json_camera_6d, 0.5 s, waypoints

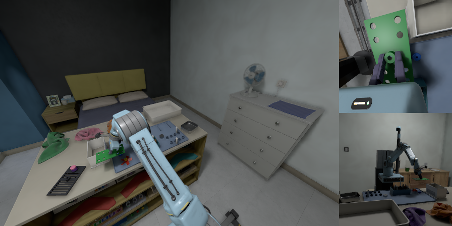R -381 234 738, -43 88 22, -50 -43 75, 21. Base. Camera 729, 0 -86 -50
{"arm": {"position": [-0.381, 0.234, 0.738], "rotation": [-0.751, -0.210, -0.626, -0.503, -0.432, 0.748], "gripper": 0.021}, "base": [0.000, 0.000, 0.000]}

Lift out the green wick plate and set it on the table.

{"arm": {"position": [-0.451, 0.328, 0.726], "rotation": [-0.747, -0.207, -0.632, -0.510, -0.432, 0.744], "gripper": 0.011}, "base": [0.000, 0.000, 0.000]}
